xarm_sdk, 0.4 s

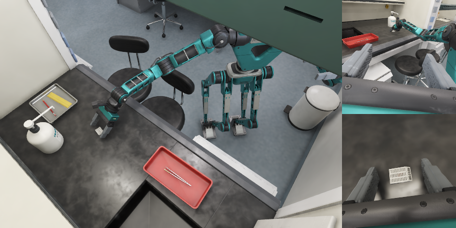R 379 -858 18, 44 -63 -64, -82 -57 0, 79. L 347 88 276, -2 -100 -7, -100 2 -9, 94. Camera 896 -533 926, -53 3 -85, 11 99 -3
right.set_servo_cartesian([378.5, -858.3, 18.5, 179.9, -50.3, -55.0])
right.set_gripper_position(719)
left.set_servo_cartesian([347.0, 87.9, 276.3, -129.1, -83.7, -142.1])
left.set_gripper_position(850)

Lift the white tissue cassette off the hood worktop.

right.set_servo_cartesian([378.2, -858.7, 16.4, 180.0, -50.1, -55.1])
right.set_gripper_position(665)
left.set_servo_cartesian([347.2, 87.5, 276.2, -129.4, -83.7, -141.8])
